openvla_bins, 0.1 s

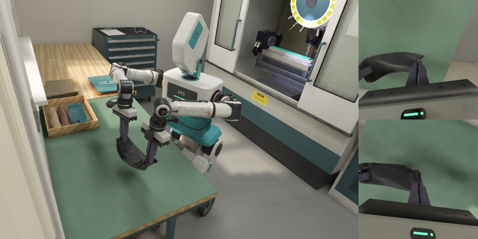R -265 95 1159, -12 92 37, -71 -34 62, 3. L -129 175 1048, -24 85 46, 69 48 -54, 4. Base. Camera 837, 8 -85 -51

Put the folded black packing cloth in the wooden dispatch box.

128 128 128 128 128 128 2 128 128 128 128 127 127 0 128 128 127
